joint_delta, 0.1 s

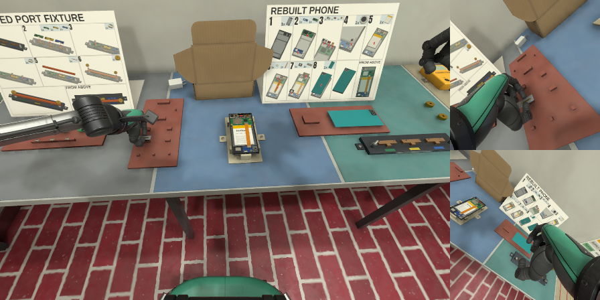R joints 134 95 -103 122 -92 76 -161, 434 -358 291, -1 0 -100, 98 17 -1, 24, tips 17 20 106, 16 73 108, 6 44 74, -10 40 66, -21 39 59. L joints 82 63 -97 109 39 -53 69, 538 247 25, 1 0 -100, -100 -5 -1, 2, tips 18 -33 107, 19 -57 108, 7 -44 68, -10 -41 61, -21 -40 55. Torso joints 232. Base. Head 0 45. Camera 140 0 495, 60 0 -80, 0 -100 0

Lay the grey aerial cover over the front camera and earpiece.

R500501500500500500499499t500500500i500501500m500500500r500500500l500500500 L517495514514522470492498t500498499i501504498m500500500r500500501l500500500 B500500500 E500499
